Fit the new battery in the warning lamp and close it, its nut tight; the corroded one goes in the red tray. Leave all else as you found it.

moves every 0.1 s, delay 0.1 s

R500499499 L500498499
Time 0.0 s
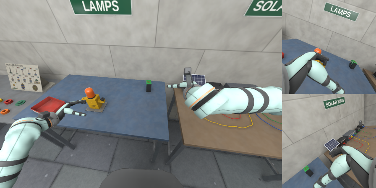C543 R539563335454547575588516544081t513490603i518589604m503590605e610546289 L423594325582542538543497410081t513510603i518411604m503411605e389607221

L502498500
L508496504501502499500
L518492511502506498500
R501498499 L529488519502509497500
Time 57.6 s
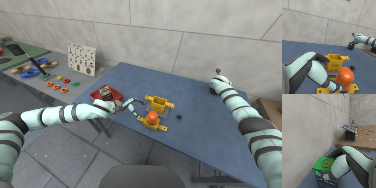C547 R643611383524560576596500470042t513513604i518567605m504568605e601580283 L498603319579557480476500403072t513503604i518418606m503418605e388573281

R498485498t503534489i500477495m500487497
R496474497500499500500
R484467493501495500500
R470465486501490499500
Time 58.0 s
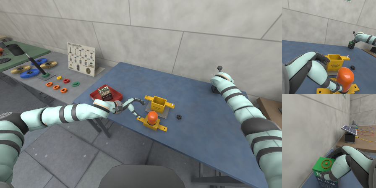C547 R642604382522561576596500472041t510514604i518567605m503568605e602579281 L498603319579558480476500403072t513503604i518418606m503418605e387573281

R459472482500485499500e517509476
R452482481500483500500e515509476
R449487481500482500500t508534489e512509478
R449488482500481500500e510507481
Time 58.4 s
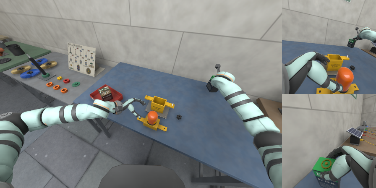C547 R623596375505560580600500494041t510514604i518566605m503568605e609584271 L498603319579557480476500403072t513503604i518418606m503418605e387573281

R449488482500481500500e508504484
R450487482500481500500e507502487
R449487481500481501500e506500490
R449488481500482501500e505499493
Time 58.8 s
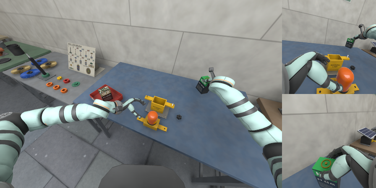C547 R601592368483561578597499522041t512513605i518566605m503567605e614586263 L498603319579557480476500403072t513503604i518418606m503418605e387573281

R449487482500482500500e503499496
R449488482500481500500e502499498
R449487482500481501500e501498500
R449487482500481501500e499498504
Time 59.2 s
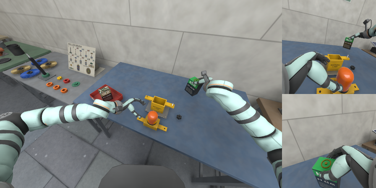C547 R578588360462561570588499548041t512513605i518566605m503567605e615586261 L498603319579557480476500403072t513503604i518418606m503418605e388573281

R449487482500481500500e498498507
R449487482500481500500e496498509
R449487483500481501500e494497511
R449487483500481501500e493497514
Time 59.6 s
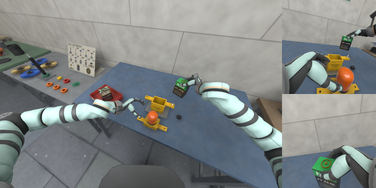C547 R555584352444561556571499570041t512513605i518566605m503567605e614586263 L498603319579557480476500403072t513503604i518418606m503418605e388573281

R449488482500481501500e491498517
R450489483500482501500e488499518
R457496485500484500500e487503513
R466505488501487500500e489507507
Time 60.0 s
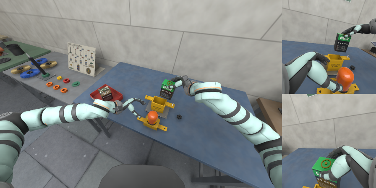C547 R534580344431561539550500587041t512513605i518566605m503567605e610586270 L498602319580557480476500403072t513503604i518418606m503418605e388573281

R480512492501492501500e493509500
R493515496500497501500e497509494
R500509499e499505495
R501501499e500501499
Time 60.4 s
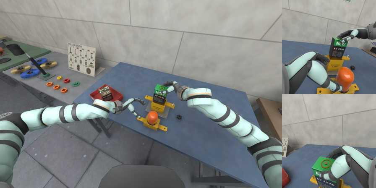C547 R526587342428561533541500591041t512513605i518566605m503567605e607590270 L498603319580557480476500403072t513503604i518418606m503418605e388573281

Rt507535489
hold
R500497498
R500499498499500500500
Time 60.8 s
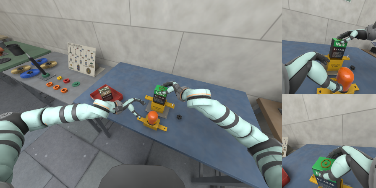C547 R526587342428561533541500591041t514513605i518566605m503567605e607590269 L498603319580557480476500403072t513503604i518418606m503418605e388573281

R501502498498500499500
R501504499
R501504499
R500501498t504534488
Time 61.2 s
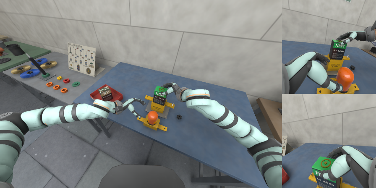C547 R527589342428562532541501591041t515513605i518567605m503567605e607590269 L498603319580557480476500403072t513503604i518418606m503418605e388573281

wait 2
Rt500533489i499477494
R499498499
R499492498
R499487498
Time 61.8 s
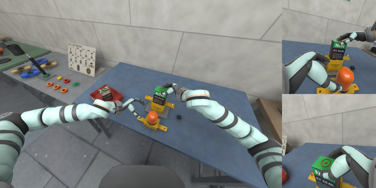C547 R527590342428562532541501591040t516514605i517567605m503567605e607591269 L498603319579557480476500403072t513503604i518418606m503418605e388573282

R500488499
hold
hold
hold
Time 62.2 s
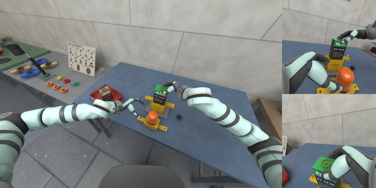C547 R527587342428562532541501591041t513514605i517567605m503567605e607589270 L498603319580557480476500403072t513503604i518418606m503418605e388573281

R500500498
R500503498501499500500
R500504498
R501504498
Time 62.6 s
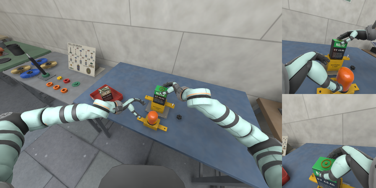C547 R526588342428562532540501591041t512514605i517567605m503567605e607590269 L498603319580557480476500403072t513503604i518418606m503418605e388573281

hold
hold
hold
R500505499
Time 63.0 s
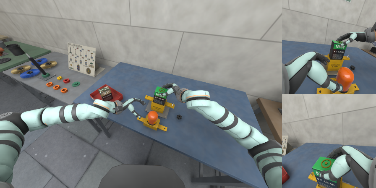C547 R527590341428562531540500592041t512514604i517567605m503567605e607591268 L498603319579557480476500403072t513503604i518418606m503418605e388573281

R500514498
R500520498500500499500
R500522498501500499500
R500521498e499509491
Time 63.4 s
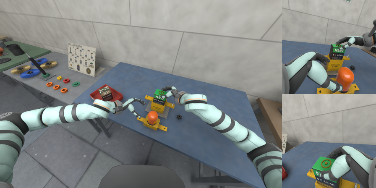C547 R527597342428562531540500592041t512514604i517567605m503567605e606594265 L498603319580557480476500403072t513503604i518418606m503418605e388573281

R501517498e499506493
R501512499e498505495
R500508499e498503497
R500503498e499501499
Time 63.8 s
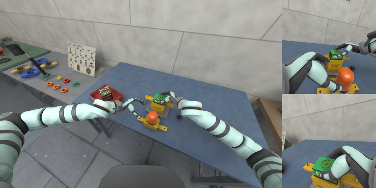C547 R527606342428562532540499592041t512514604i517567605m503567605e606598261 L498603319580557480476500403072t513503604i518418606m503418605e388573281

hold
hold
R500498499t502518497i500488499m501493499
Rt499500500i500499500m500499500
R500497498t500499500i500501500m500501500
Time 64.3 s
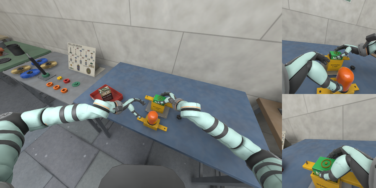C547 R527607342428562532540499592042t512513605i517567605m503568606e605599261 L498603319580557480476500403072t513503604i518418606m503418605e388573282

Rt500499500i500502500m500502500
Rt500499500i500502500m500502500
Rt500498500i500502500m500502500
Rt501491500i500508500m500508500
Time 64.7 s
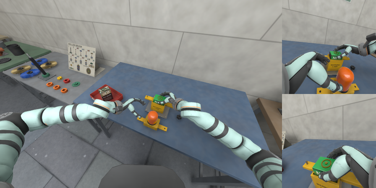C547 R527607342428562532540499592047t512511605i517571605m503571606e605598261 L498603319580557480476500403072t513503604i518418606m503418605e388573282

Ri500510499m500510499
R500499499i501506500m501506500
Rt500498500i501500500m501500500
Ri500496500m500496500
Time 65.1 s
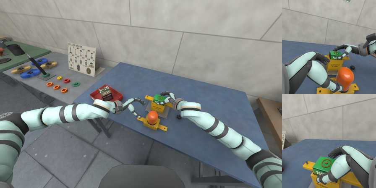C547 R527607342428562532540499592064t513503605i518579605m503579605e605598261 L498603319580557480476500403072t513503604i518418606m503418605e388573282

R500498499t500501500i500496500
R504493497m500498500
R511486494
R518479490500499499500
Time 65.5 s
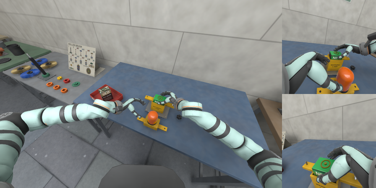C547 R528605341428562532540499592059t513503605i518575605m503576605e606598261 L498603319580557480476500403072t513503604i518418606m503418605e388573282

R524474487499498496500
R524477487498496492500 L504501497
R519485489498494488500 L510506495
R515492491498493485500 L515510494500501500500
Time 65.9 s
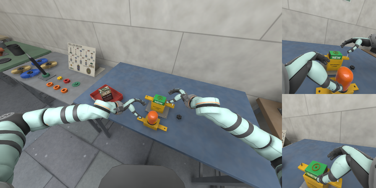C547 R538597336433569528536497593059t513503605i518575605m503575605e616587259 L500604319579557480476500403072t513503604i518418606m503418605e388574282

R512497492497492484500e513469505 L519513493
R511499493497492485500 L520514493
R511500492497492485500 L519512493
R511503491497492484500 L516510494
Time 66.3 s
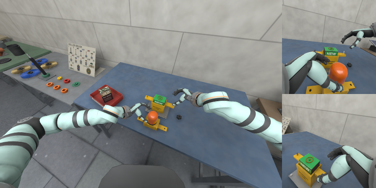C547 R544597333448584518524494597059t513503605i518575605m503575605e622575260 L508610316579557480475500403072t513503604i518418606m503418605e395583283

R510505492497492485500 L512508495
R510508492496492485500 L508504496
R510511492497492485500 L503501498
R510515492497492485500
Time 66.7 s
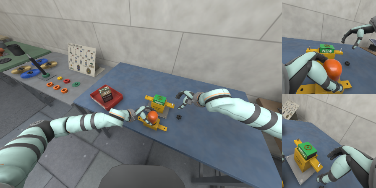C547 R550601329468594508510494599059t513503605i518575605m503575605e624568261 L513614315579557480475500403072t513503604i518418606m503418605e400589283

R510519492497493484500
R509524492497493485500
R508530492497493486500
R507529494498494489500
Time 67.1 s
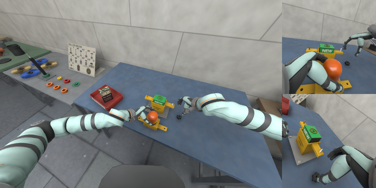C547 R555611326490599502497498600059t513503605i518575605m503575605e624568262 L513614315579557480475500403072t513503604i518418606m503418605e401589283

R505522496499496492500
R503513497
R501504498
R499500499500500499500
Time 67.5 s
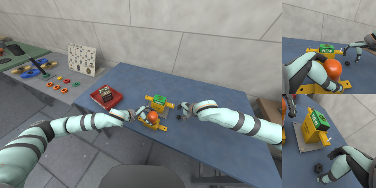C547 R558620325500600500492500600059t513503605i518575605m503575605e623572261 L513614315579557480475500403072t513503604i518418606m503418605e401589283

R499498499
hold
Rt500504500i500495500m500495500 Lt500494500i500504499m500506500
Li500504499
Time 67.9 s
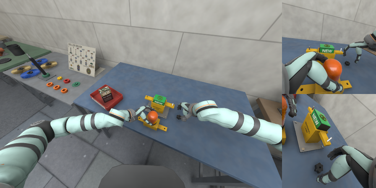C547 R558620324501600500492500600059t513504605i518575605m503575605e623572261 L513614315579557480475500403071t513502604i518419606m503418605e401589283

Ri500495500m500495500 Lt499495500i500504500m500506500
Rt500503500i500497500m500496500 Lt499495500i500507500m500505500
Rt500504500 Lt500495500m500505500
Rt500504500i500497500 Lt500495500i500506500m500505500
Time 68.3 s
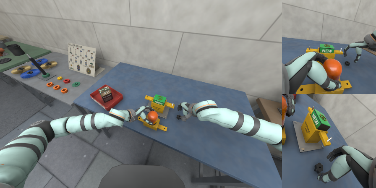C547 R558620325501600500492500600049t513508605i518569605m504569606e623572261 L513614315579557480475500403056t513495604i518426605m503426605e401589283

Rt500501500i500499500 Lt500495500i500501500m500505500
Rt500503500i500497500m500498500 Lt500501500m500505500
Rt500500499i500501500m500500499 Lt500493500i500505500m500502500
Ri500501500 Lt501484499i500511500m500504500
Rt500499500m500501500 Lt501477497i499514499m500505499
Lm500506499
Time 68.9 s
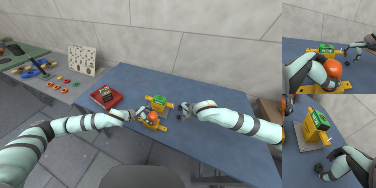C547 R558620324501600500492500600044t513511604i518568605m504568605e623572261 L513614315579557480475500403049t513492605i518430605m503430605e401589283

L499492500t501478497i499514498m501508499
L499480500
L501466501
L502454504e500469521
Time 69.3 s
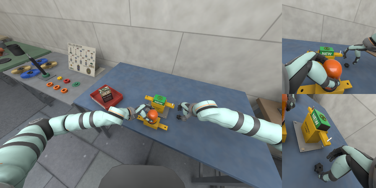C547 R558620324501600500492500600045t513510605i518568605m504568605e623572261 L513608315579557480475500403048t512491605i518431605m503430605e400587284

L504448510
L508449517
R499505499 L512455525
R498516499 L516463534500501499500
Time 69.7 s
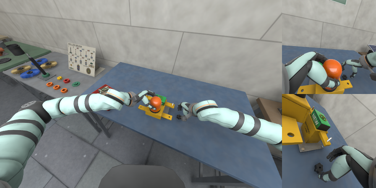C547 R558620324501600500492500600045t513510605i518568605m504568605e623572261 L516587321579558480475500403048t512491605i518431605m504430605e402572294

R499521500 L519474539
R499520500 L520487542t503478497m500507499
R499514499 L516500534
R499505498 L507512518
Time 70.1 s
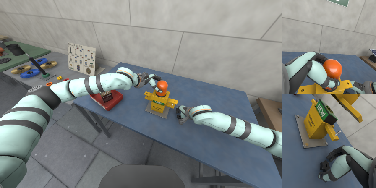C547 R557630324501600500492500600045t513510605i518568605m504568605e621577260 L524578339579557478474500403048t512491605i518431605m503430605e412561302

L501514505
L499507499
R499498499
L499499499
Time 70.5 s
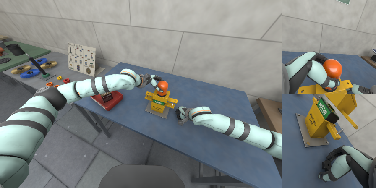C547 R557630324500600500492500600045t513510605i518568605m504568605e621578259 L526582342579557479474500403048t513491605i518431605m503430605e415563303

hold
hold
hold
R499499500
hold
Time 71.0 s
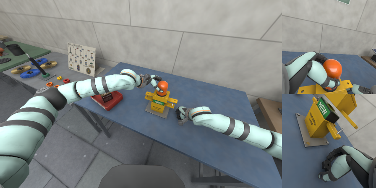C547 R557630324500600500492500600045t513510605i518568605m504568605e621578259 L526583342579557479474500403048t513491605i518431605m503430605e415563303

hold
hold
L499502500501501502500
L498507501502502504500e502494502
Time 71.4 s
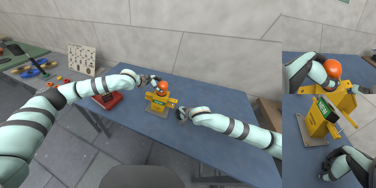C547 R557631325500600500492500600045t513510605i518568605m504568605e621578259 L526583342579557479474500403048t513491605i518431605m503430605e415563303

L499509500e502498501
L499509499
L499506498
hold
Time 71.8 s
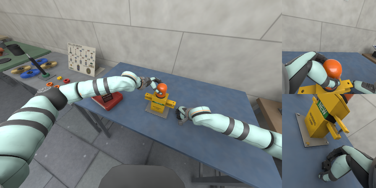C547 R557631325500600500492500600045t513510605i518568605m504568605e620578259 L525588343577560478473501404048t513491605i518431605m503430605e416563303

hold
hold
L499502499
L499506499
R499498499 L499507499
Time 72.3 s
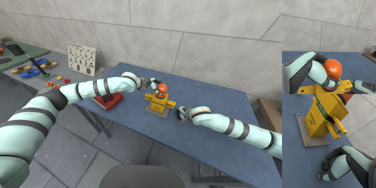C547 R557631325500600500492500600045t513510605i518568605m504568605e621578260 L525589343577560479473501404048t513491605i518431605m503430605e416564303

L499506499
L499503498
hold
hold
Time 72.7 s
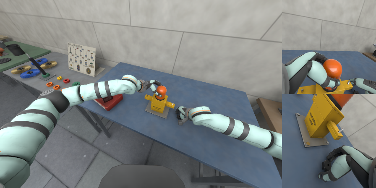C547 R557631325500600500492500600045t513510605i518568605m504568605e621578259 L525592343577560479473501404048t513491605i518431605m503430605e416566302

hold
Rt500505500i500495500m500495500 Lt500489499i500507499m500504499
Lt499500500i500501500m500501500
Rt500505500i500495500m500495500 Lt500501500i500499500m500499500
Rt500504500i500495500m500495500 L499498499t500501500i500498500m500498500
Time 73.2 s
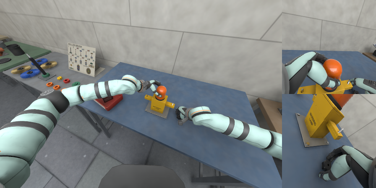C547 R557631325500600500492500600041t513512605i518566605m504566605e621578260 L525592343577560479473501404049t513492605i518430605m503430605e416566302

Rt500504500i500495500m500495500 Lt500501500i500498500m500497500
Rt500504500i500495500m500495500 Lt500502500i500497500m500497500
Rt500504500i500495500m500495500 Lt500508500i500492500m500492500
Rt500505500i500495500m500495500 Lt500510500i500490500m500490500
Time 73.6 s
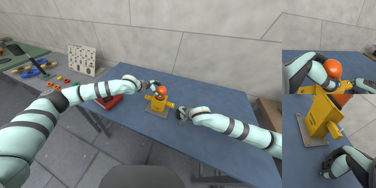C547 R557631325500600500492500600028t513518605i518559605m504559605e621578260 L525592343577560479473501404055t513494605i518428605m503427605e416566302

Rt500501500i500499500m500499500
Rt500508498i500495499m500498499
Rt501516496i500491497m500496498
Rt501521493i499487495m500493497
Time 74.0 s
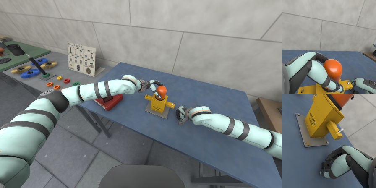C547 R557631325500600500492500600025t513519605i518556606m504557606e621578260 L525592343577560479473501404074t513504605i518418605m503417605e416566302

Rt501520494
Rt502521494i499487496m500492497 L499498499
L494493500
L487485502
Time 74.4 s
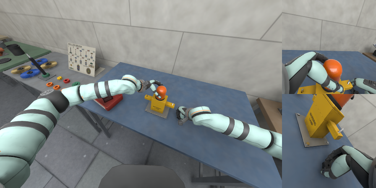C547 R557631325500600500492500600023t513520604i517555605m503556605e621578260 L525592343577560479473501404074t513505605i518418605m503417605e416566302

L477478505
L465474508500499500500
R499493499 L456480510500497499500
R499483499 L451491510499496498500
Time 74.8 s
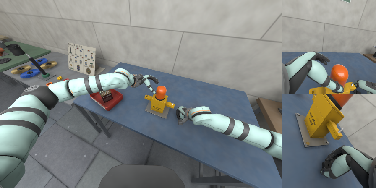C547 R557631325500600500492500600023t513521604i517556605m503556605e620578259 L515584345577560479474501404074t513505605i518418605m503417605e408558301

R498472499500501500500 L449500511499496498500
R497462500500502500500 L451503510499495499500
R495455503500505500500 L459503508499495499500
R492454505500509500500 L471501506500497499500
